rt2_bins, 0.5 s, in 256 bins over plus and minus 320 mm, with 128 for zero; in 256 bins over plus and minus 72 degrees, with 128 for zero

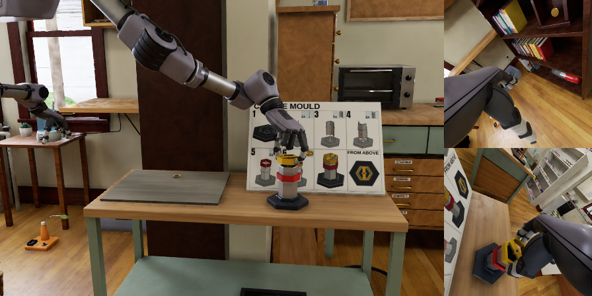R 265 -776 141, -9 3 -100, -23 -97 -1, 52, tips 14 12 124, 23 79 126, 5 79 125, -12 43 56, -28 40 51. L 299 223 95, 0 0 -100, -100 0 0, 96, tips 15 12 123, 26 -105 124, 5 -106 125, -16 -106 122, -40 -102 103. Base. Camera -806 -1152 443, 85 47 -24, 48 -88 -2

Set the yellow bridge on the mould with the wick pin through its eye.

0 128 128 121 128 128 128 158 128 128 128 128 128 128 128 128 128 128 128 128 128 128 128 128 128 128 128 128 128 0 128 128 128 128 128 128 128 128 128 128 128 128 128 128 128 128 128 128
